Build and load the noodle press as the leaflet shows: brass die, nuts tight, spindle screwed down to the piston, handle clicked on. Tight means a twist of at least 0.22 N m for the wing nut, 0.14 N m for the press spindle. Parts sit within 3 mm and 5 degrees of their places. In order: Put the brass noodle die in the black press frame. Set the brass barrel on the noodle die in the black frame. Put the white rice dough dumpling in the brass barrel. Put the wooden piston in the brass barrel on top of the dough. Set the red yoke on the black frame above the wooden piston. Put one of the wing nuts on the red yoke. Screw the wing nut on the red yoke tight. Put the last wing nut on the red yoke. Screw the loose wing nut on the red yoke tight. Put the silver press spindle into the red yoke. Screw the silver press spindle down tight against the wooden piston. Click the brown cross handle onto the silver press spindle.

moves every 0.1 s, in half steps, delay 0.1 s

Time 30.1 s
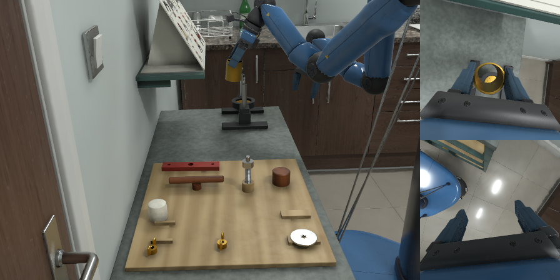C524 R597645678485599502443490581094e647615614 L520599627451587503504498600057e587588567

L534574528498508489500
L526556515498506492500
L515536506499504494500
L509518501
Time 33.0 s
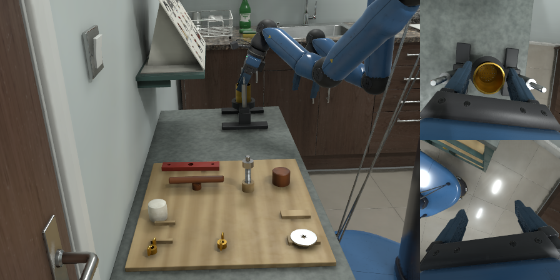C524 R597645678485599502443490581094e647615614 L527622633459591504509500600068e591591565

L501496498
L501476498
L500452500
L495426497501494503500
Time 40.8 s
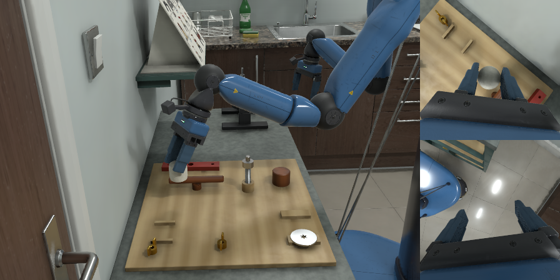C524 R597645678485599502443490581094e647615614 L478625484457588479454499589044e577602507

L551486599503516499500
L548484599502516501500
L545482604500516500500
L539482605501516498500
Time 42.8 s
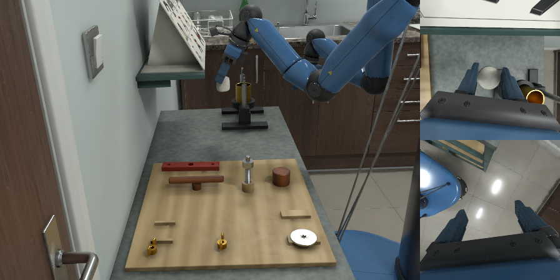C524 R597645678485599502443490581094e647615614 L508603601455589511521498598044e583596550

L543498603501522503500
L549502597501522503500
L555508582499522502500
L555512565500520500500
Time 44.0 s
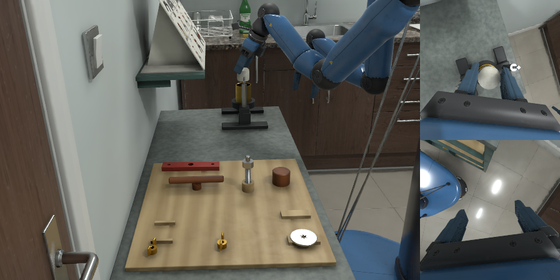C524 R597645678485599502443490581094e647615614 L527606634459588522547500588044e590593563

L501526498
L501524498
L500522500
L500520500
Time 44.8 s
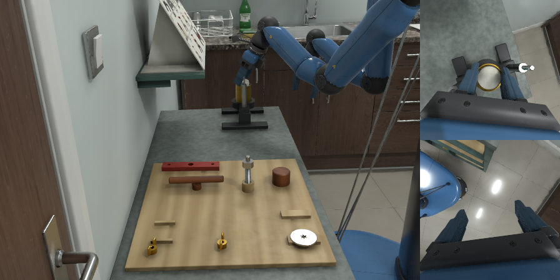C524 R597645678485599502443490581094e647615614 L527617634459588522547500588044e592595560

L503500499
L503500499500500500514
L503498499502500501511
hold
hold
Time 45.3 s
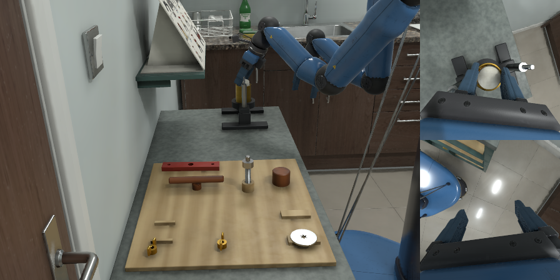C524 R597645678485599502443490581094e647615614 L528617634458588522547500588044e593596559

hold
hold
L500498500
L497484498497500501500
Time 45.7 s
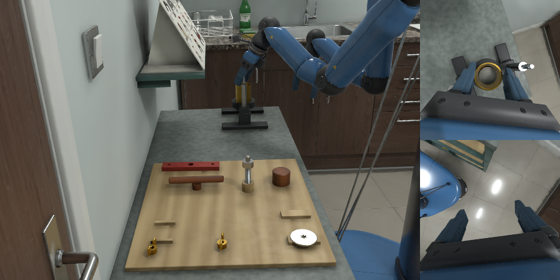C524 R597645678485599502443490581094e647615614 L528617634458588522547500588055e593596559

L491470492
L474466475497494501500
L457470453497486501500
L450476429500480500500
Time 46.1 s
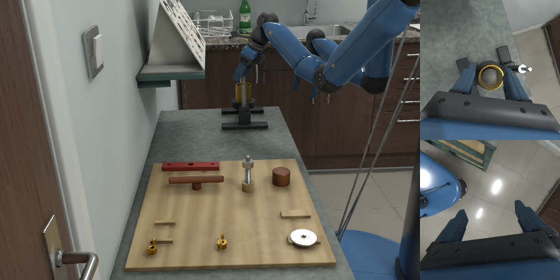C524 R597645678485599502443490581094e647615614 L525612632457588520545502589055e591594560

L452486408501474498511
L470498396501472498500
L490506391501474498500
L508512391501476498500
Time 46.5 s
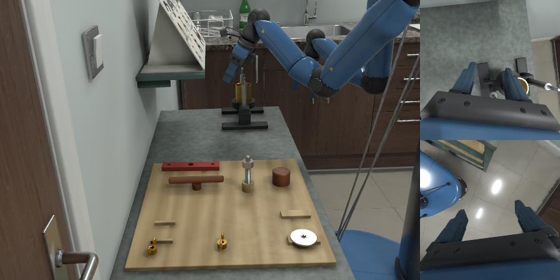C524 R597645678485599502443490581094e647615614 L515608613455589513529501596055e587597554

L519518392501478496500
L530522394501478496500
L533524396499480497500
L535524397499480497500
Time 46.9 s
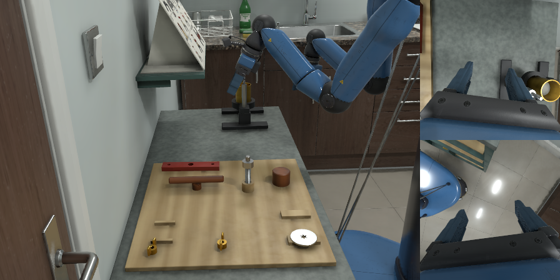C524 R597645678485599502443490581094e647615614 L519612589456589507512499599066e593605541

L537526397499480497500
L539526398499480497500
L539526398499480497500
L536526399499480497500
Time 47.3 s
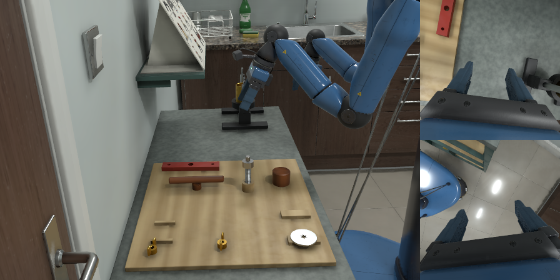C524 R597645678485599502443490581094e647615614 L526617567457590500497498600066e603611528

L535526397499478497500
L531526395499478497500
L530524394499478497500
L527522395499478497500
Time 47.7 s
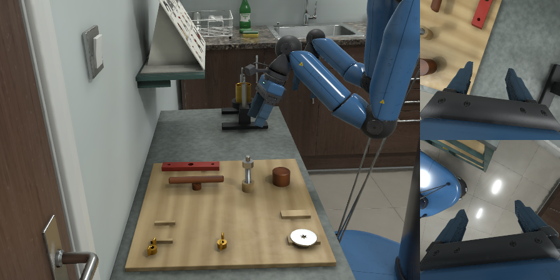C524 R597645678485599502443490581094e647615614 L534623544459591494481498598066e616614517

L527524395497478498500
L527524395497476498500
L526522396498476499500
L525522405498480499500
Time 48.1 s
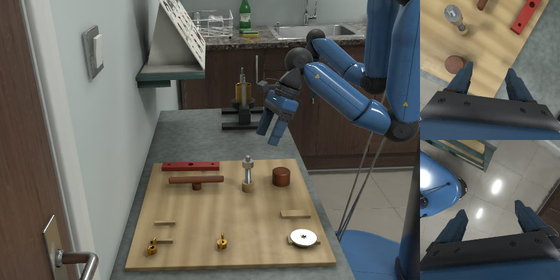C524 R597645678485599502443490581094e647615614 L540628520462592487465498594066e628615512

L523520421497484501500
L515514447497488501500
L507508469498492499500
hold
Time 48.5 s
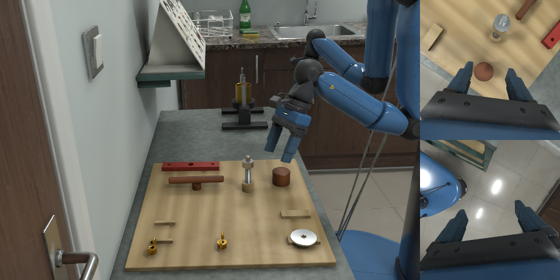C524 R597645678485599502443490581094e647615614 L544632503465592482453499588066e636614513

L501500496
L500500500
hold
hold
hold
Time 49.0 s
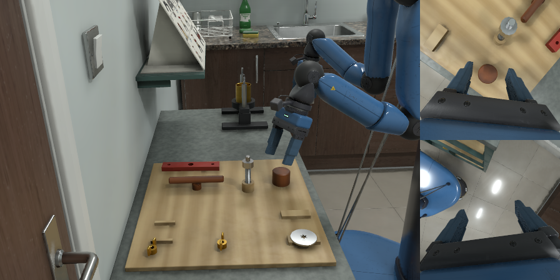C524 R597645678485599502443490581094e647615614 L544632502465592481452500588066e636614513

L500514500
L502528501
L502540501
L500542500499500502500
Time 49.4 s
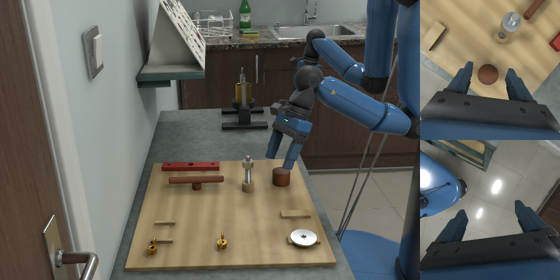C524 R597645678485599502443490581094e647615614 L545637502466592481452500588066e638614513

L503536499
L502524501
L500512500
hold
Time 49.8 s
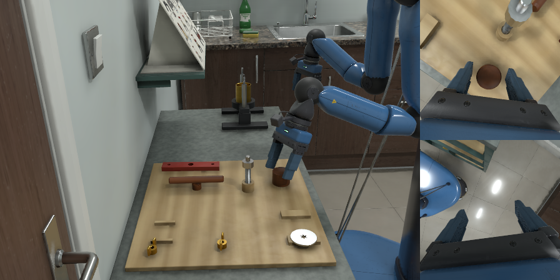C524 R597645678485599502443490581094e647615614 L545644502465592481452500588066e642613513

hold
L500500500500500500475
hold
hold
L500498500
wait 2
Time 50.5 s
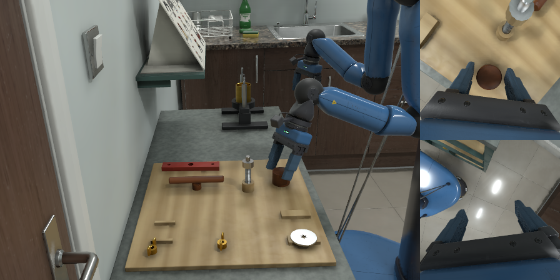C524 R597645678485599502443490581094e647615614 L545644502465592481452500588054e642613513

hold
hold
L500496500
L500480500500500500490
L500460500
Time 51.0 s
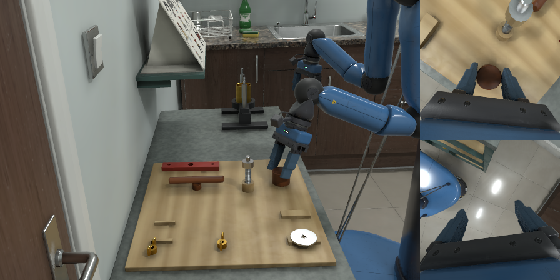C524 R597645678485599502443490581094e647615614 L545643502465592481452500588048e642613513

L500448500
L500448500
L500468500
hold
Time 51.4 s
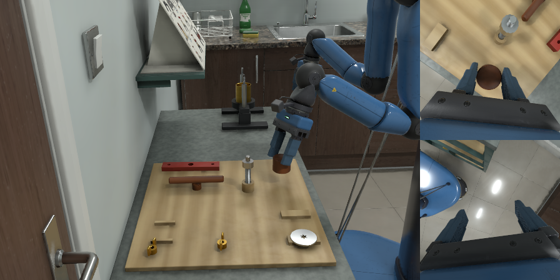C524 R597645678485599502443490581094e647615614 L545633502465592481452500588048e638614513

L500498500
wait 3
L496486509503506499500
L493470524507512500500
L486466556512518501500
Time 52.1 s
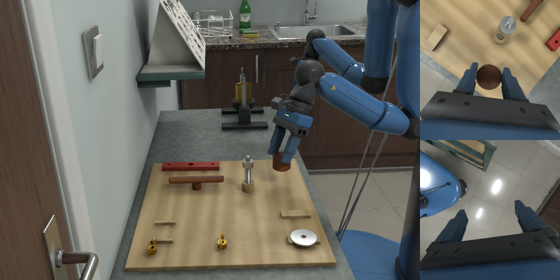C524 R597645678485599502443490581094e647615614 L544631503465592482453499588048e636614513

L479468583512520501500
L476472598510518502500
L479476604509518504500
L482480607509516504500
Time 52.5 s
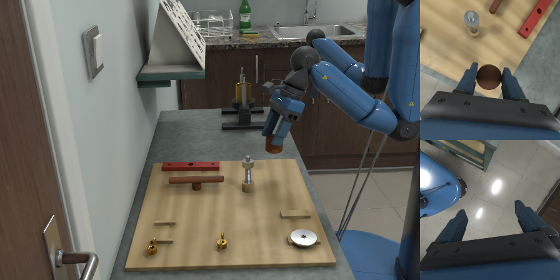C524 R597645678485599502443490581094e647615614 L541624519462592494465492593048e629615512

L485480606509514504500
L489478607508514506500
L494476608507514505500
L499476607507514505500
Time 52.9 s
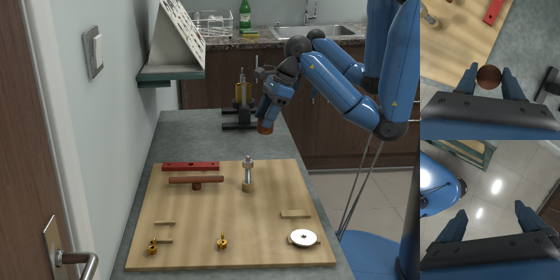C524 R597645678485599502443490581094e647615614 L537620542459591503476486596048e620615514

L502474606505512506500
L505472605505512506500
L507472605505514506500
L509472603505514506500
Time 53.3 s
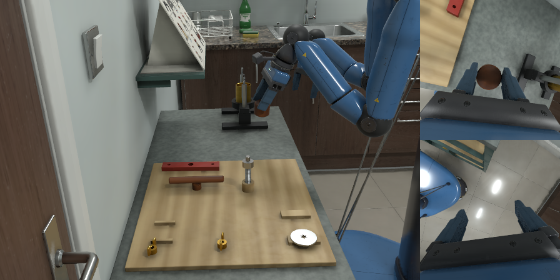C524 R597645678485599502443490581094e647615614 L538614565455589511486482597048e612614522

L509470603504512505500
L510470602501512506500
L510470602501514506500
L507470602499516504500
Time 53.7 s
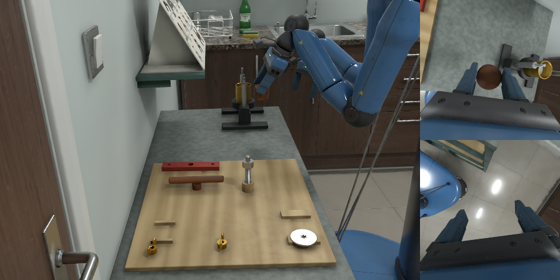C524 R597645678485599502443490581094e647615614 L540608588453587516496480598048e606611533

L503470602495516504500
L495474601492516502500
L486478600490518500500
L474490594485520497500
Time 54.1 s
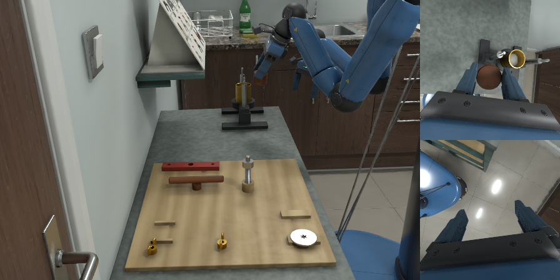C524 R597645678485599502443490581094e647615614 L541602610453586519508484598048e600604549

L461506585482522495500
L453520567483520493500
L453528550486518493500
L465526529492512494500
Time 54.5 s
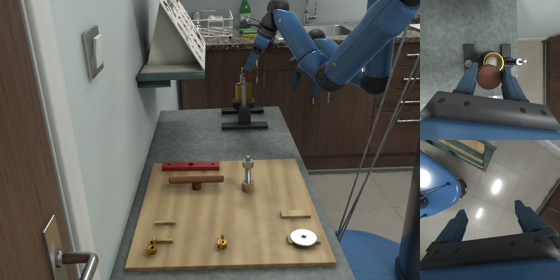C524 R597645678485599502443490581094e647615614 L533603629459590514523496597048e592593564

L476518513495506497500
L489510502
L497502501
hold
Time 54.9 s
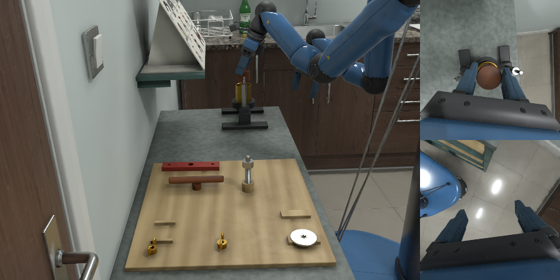C524 R597645678485599502443490581094e647615614 L528607634462592511529500596048e589589567

hold
L499514497
L499528497
L499528497
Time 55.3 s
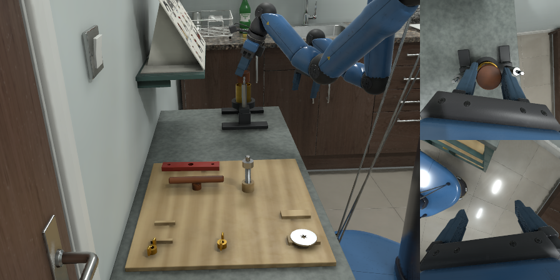C524 R597645678485599502443490581094e647615614 L528609634462592511529500596048e589589566

L501522498
L500518500
L500518500
L500516500
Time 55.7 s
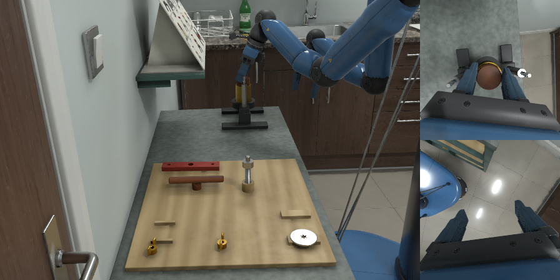C524 R597645678485599502443490581094e647615614 L527614633462592511529500596048e590591565

L500516500
hold
L501502498
hold
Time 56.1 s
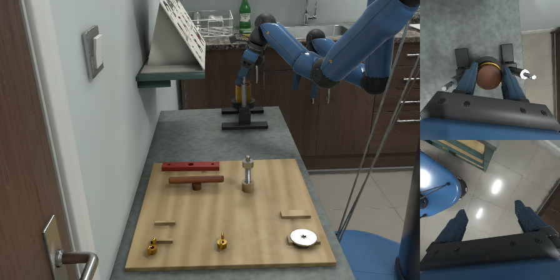C524 R597645678485599502443490581094e647615614 L527617633462592511529500596048e590591564

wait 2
L502500501500502500515
L502500501500502500511
L500500500500500500500
L500500500
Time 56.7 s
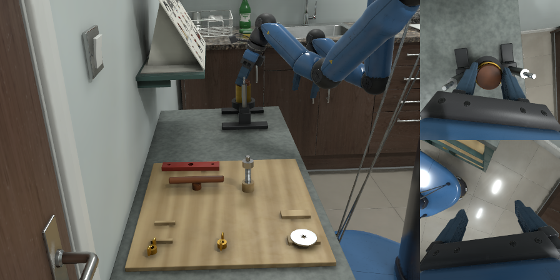C524 R597645678485599502443490581094e647615614 L528617634462592512530500596048e590592564

hold
hold
L500496500
L500480500
